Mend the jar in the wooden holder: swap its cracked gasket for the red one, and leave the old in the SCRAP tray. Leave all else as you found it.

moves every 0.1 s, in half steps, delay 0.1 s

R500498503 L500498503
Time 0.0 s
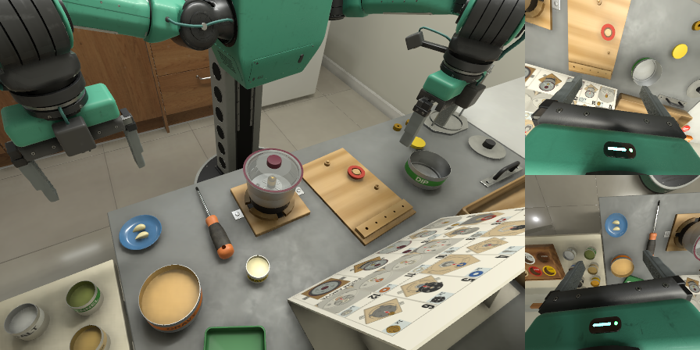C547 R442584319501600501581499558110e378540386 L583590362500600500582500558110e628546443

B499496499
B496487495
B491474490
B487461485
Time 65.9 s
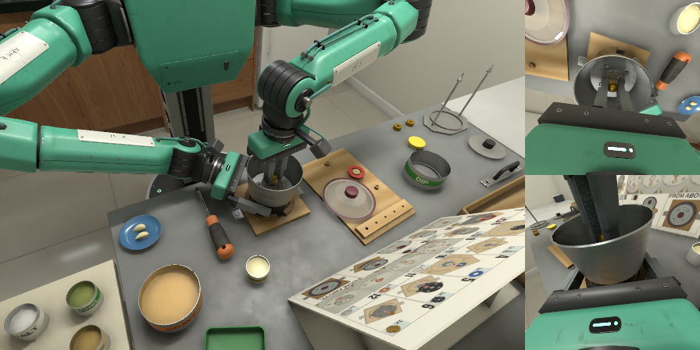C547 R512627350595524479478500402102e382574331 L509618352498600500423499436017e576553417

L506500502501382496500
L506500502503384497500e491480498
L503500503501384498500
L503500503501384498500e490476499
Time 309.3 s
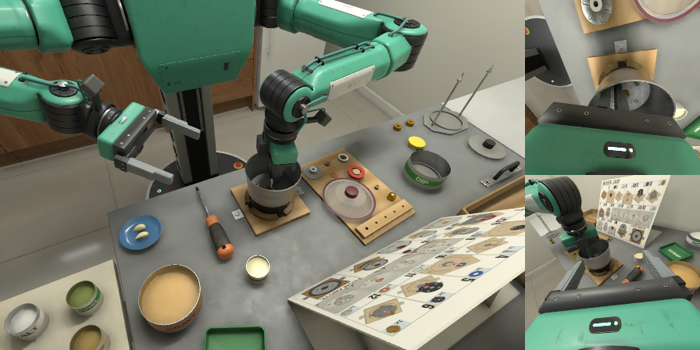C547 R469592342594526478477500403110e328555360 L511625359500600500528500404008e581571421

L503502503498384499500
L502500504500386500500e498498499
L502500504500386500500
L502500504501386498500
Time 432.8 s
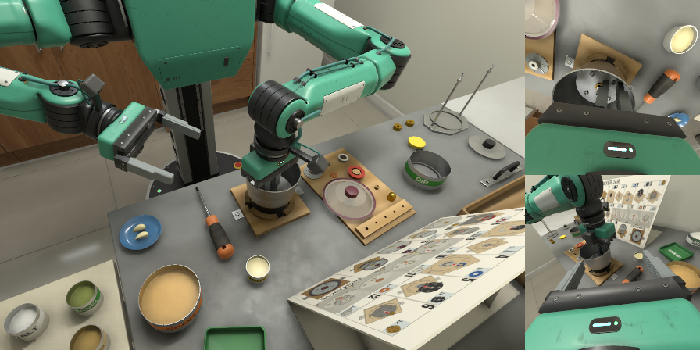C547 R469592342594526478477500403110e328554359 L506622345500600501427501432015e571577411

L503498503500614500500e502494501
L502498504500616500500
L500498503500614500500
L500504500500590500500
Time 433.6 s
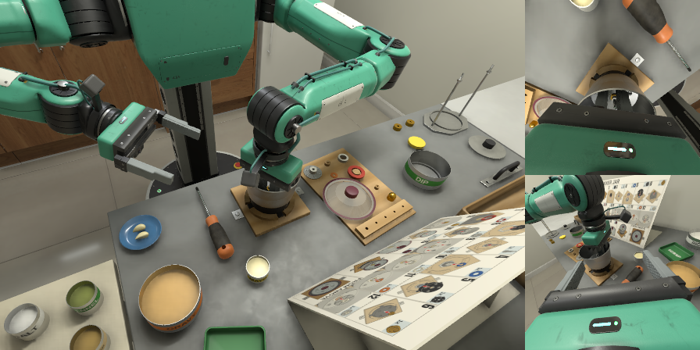C547 R469592342594526478477500403110e328554359 L506625344500600500418500557015e571577411

hold
L500498503500500500485
hold
hold
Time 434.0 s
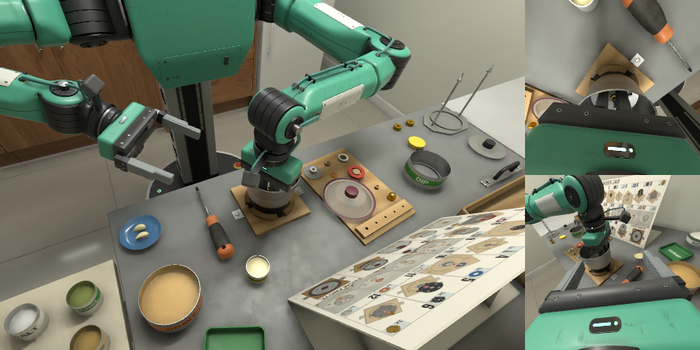C547 R469592342594526478477500403110e328554359 L506625344500600500418500557008e571578411

hold
L500498503500474500500e498496499
L500498503500430500500
L502498501500398500500
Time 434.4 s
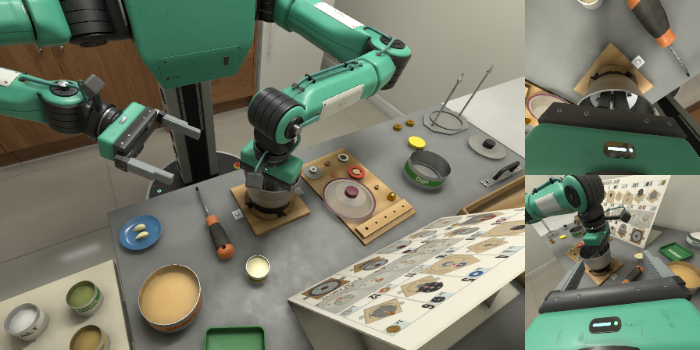C547 R469592342594526478477500403110e328554359 L506625344500600500411500545008e571577411

L502498501500388500500e497508497
L500498503500386500500
L500498503500386500500
L500498503500384500500e495504496
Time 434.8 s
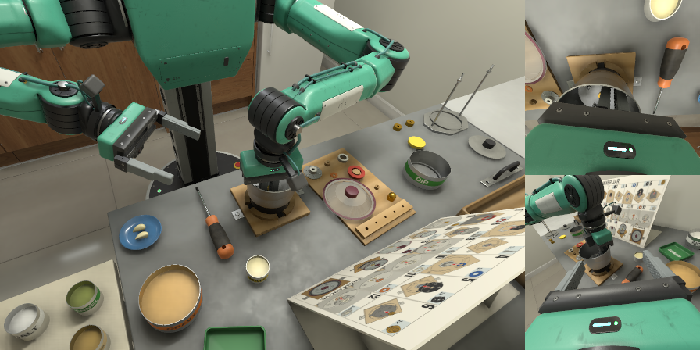C547 R469592342594526478477500403110e328554359 L506625344500600500406500466008e571579411

L500498503500386500500
L500498503500386500500
L500500503501386498500
L500500503501386498500
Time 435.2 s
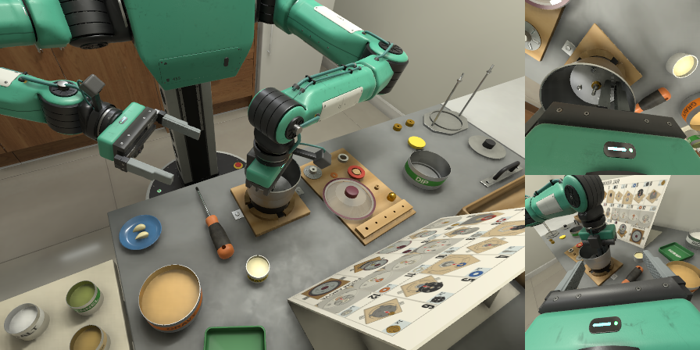C547 R469592342594526478477500403110e328554359 L506625344500600500462500407008e571580411

L500500503500384500500e499510502
L502500504500386500500
L502500504500386500500
L502500504500386500500
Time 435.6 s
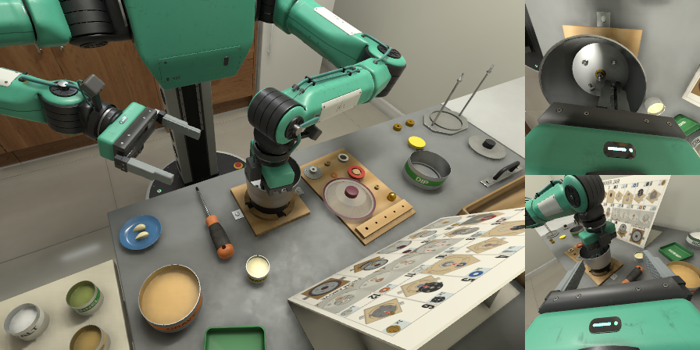C547 R469592342594526478477500403110e328554359 L506625344500600500544500410008e570582411

L502500504500384500500e497512500
L502500504500384500500
L500500506500386500500
L500500506500410500500
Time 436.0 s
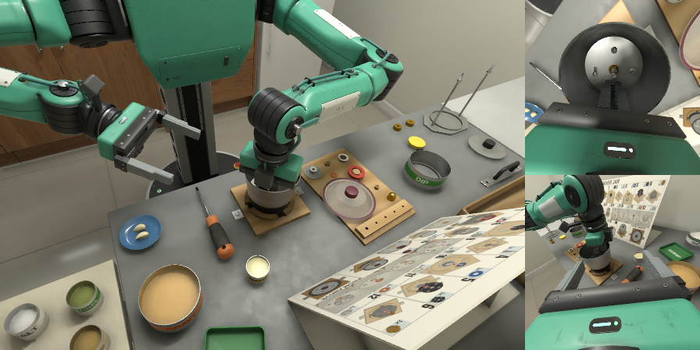C547 R469592342594526478477500403110e328554359 L506625344500600500596500473008e570585411

L499500504500454500500
hold
hold
hold
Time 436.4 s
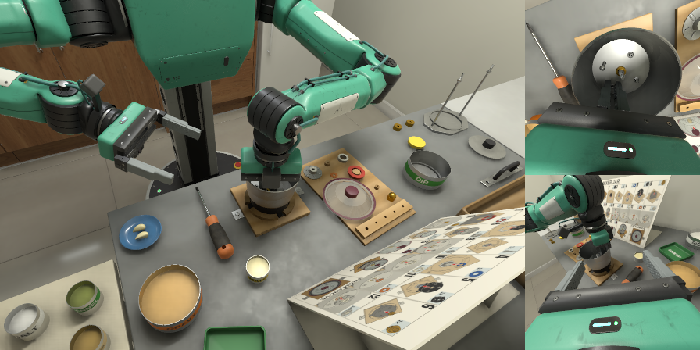C547 R469592342594526478477500403110e328554359 L506625344500600499600500503008e569587411

L502500504502502501510
L502500504502502501507
hold
hold
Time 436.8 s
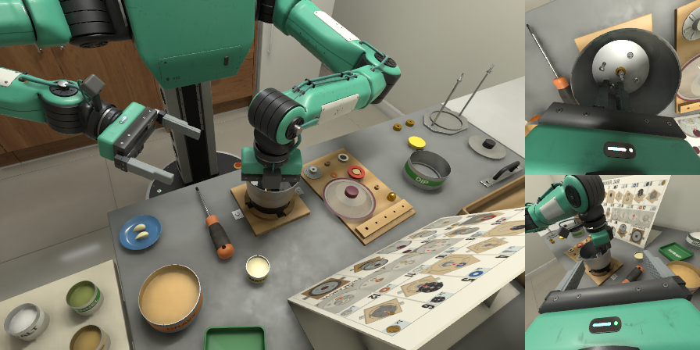C547 R469592342594526478477500403110e328554359 L506625344500600500600500503015e569587411

L502492504e501490498
L502482507
L502478507498524499500
L500488506500570500500
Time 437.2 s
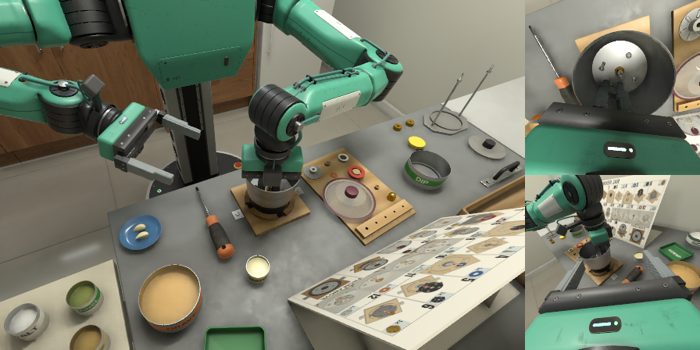C547 R469592342594526478477500403110e328554359 L506623344500600500600500501015e570585411

L500496503500602500500
L502498501500614500500
L500498503500614500500e501486498
L500498503500616500500
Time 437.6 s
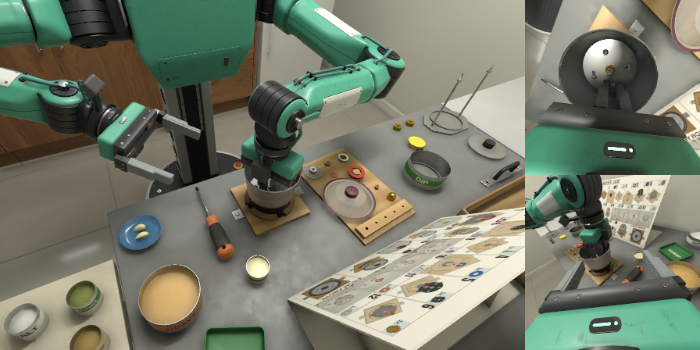C547 R469592342594526478477500403110e328554359 L506623345500600500575500434015e570583411

L500498503500614500500
L500498503500614500500
L500498503500614500500e501486498
L500498503502614501500
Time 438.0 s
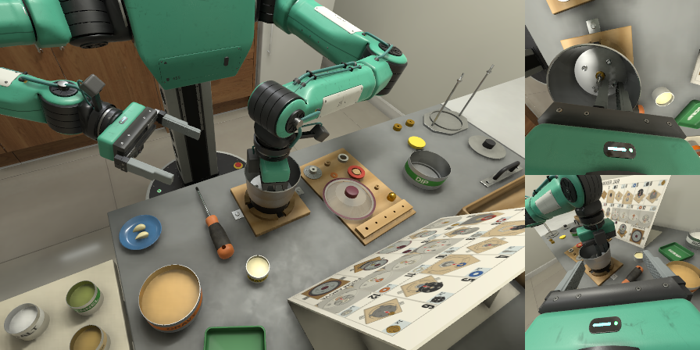C547 R469592342594526478477500403110e328554359 L506623345500600500502500400015e571581411

L500498503502616501500
L502498501499616502500
L502498501499614502500e502492501
L500498503500614500500
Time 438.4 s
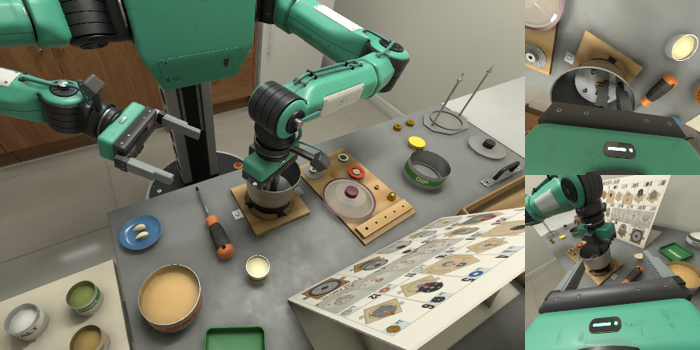C547 R469592342594526478477500403110e328554359 L506623345500600500427500432015e571579411

L500498503500614500500
L500498503500614500500
L500496503499614502500e500488497
L500498503499614502500
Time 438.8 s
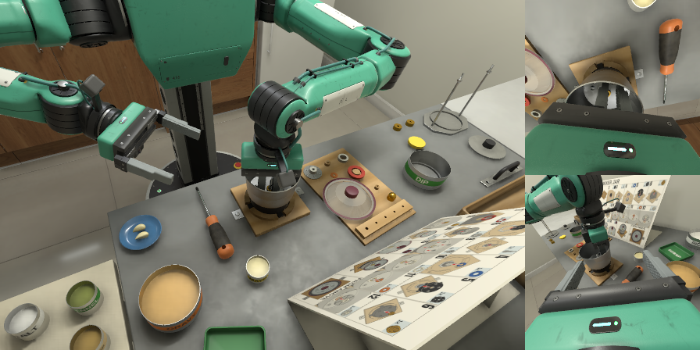C547 R469592342594526478477500403110e328554359 L506623345501600501400501498015e571577411

L502504501500588500500
L500514500500546500500
L498518499
hold
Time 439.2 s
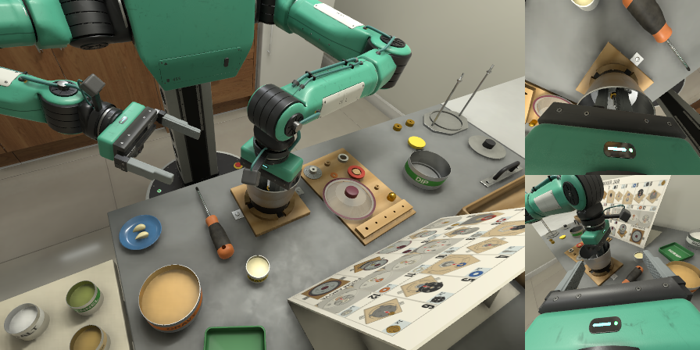C547 R469592342594526478477500403110e328554359 L506624344500600500417500556015e571577411

hold
L502498504500500500485
hold
hold
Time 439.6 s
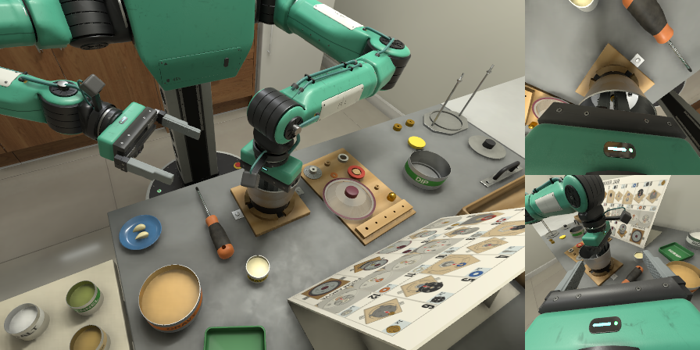C547 R469592342594526478477500403110e328554359 L506625344500600500418500557008e571577411

hold
L500498503500492500500
L500498503500454500500
L500498503500412500500
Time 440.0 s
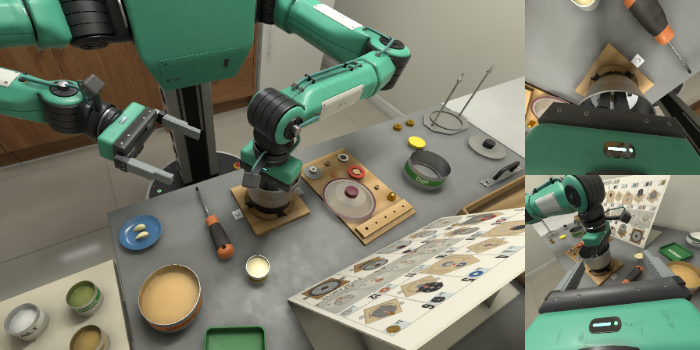C547 R469592342594526478477500403110e328554359 L506625344500600500415500552008e571577411

L500498503500390500500e497508500
L500498503500386500500
L500498503498386499500
L500498503500386500500e498506499
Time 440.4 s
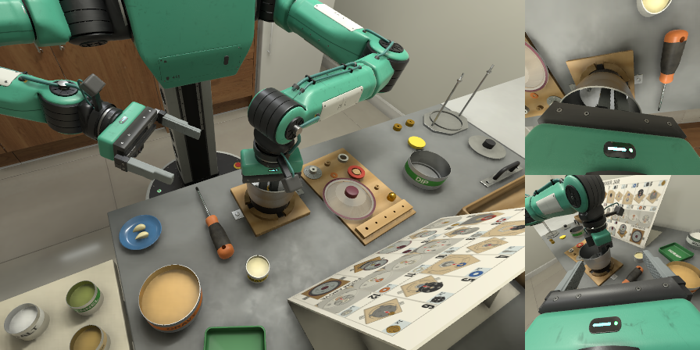C547 R469592342594526478477500403110e328554359 L506625344500600500403500476008e571579411

L500500503500386500500
L500500503500384500500
L500500503500384500500
L500500503500386500500
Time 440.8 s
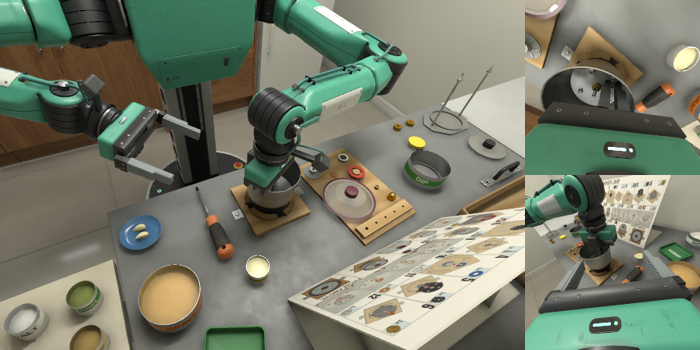C547 R469592342594526478477500403110e328554359 L506625344500600500444500417008e571581411

L500500503500386500500e495506496
L502500504500386500500
L502500504500386500500
L500500503500386500500
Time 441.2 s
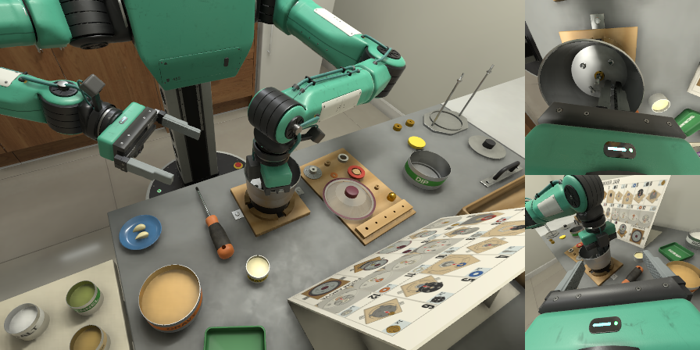C547 R469592342594526478477500403110e328554359 L506625344500600500524500403008e570583411

L500500503500386500500
L500500503500386500500
L500500503500386500500e496510499
L500500503500394500500
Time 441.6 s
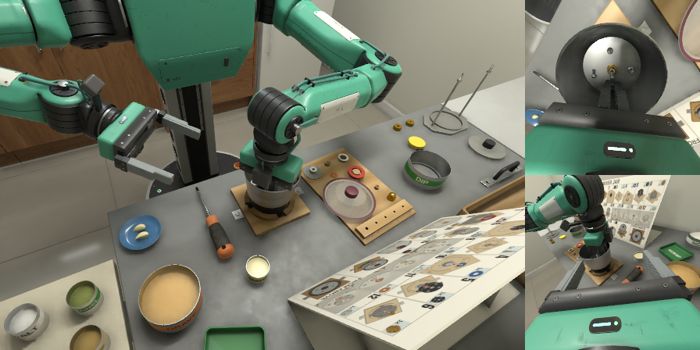C547 R469592342594526478477500403110e328554359 L506625344500600500593500463008e569586411

L500500503500432500500
L500500503500474500500
hold
L500500503500500500500
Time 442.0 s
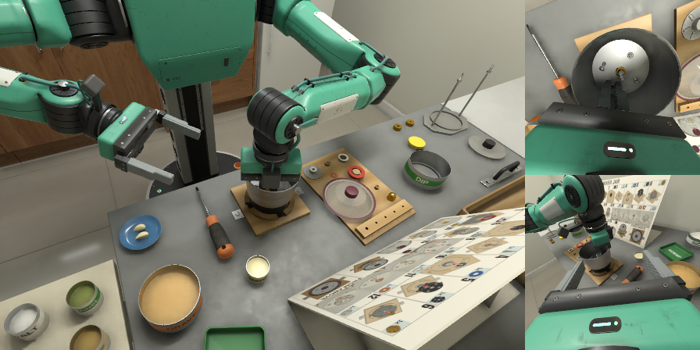C547 R469592342594526478477500403110e328554359 L506625344500600500600500503008e569587411

L500500503500500500510
L500500503500500500507
hold
L503498503
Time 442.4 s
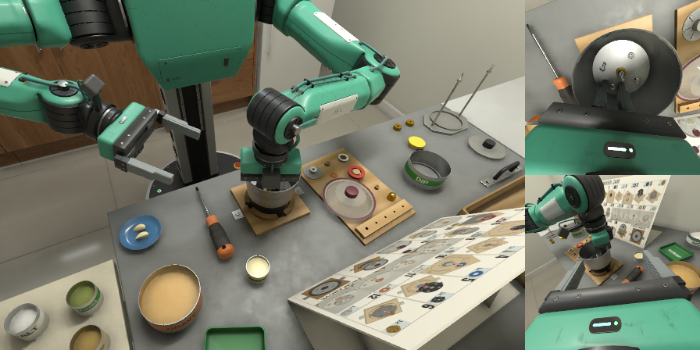C547 R469592342594526478477500403110e328554359 L506625344500600500600500503018e569587411

L503492503
L503462505e510458501
L504428511e513426497
L506410521e519414505
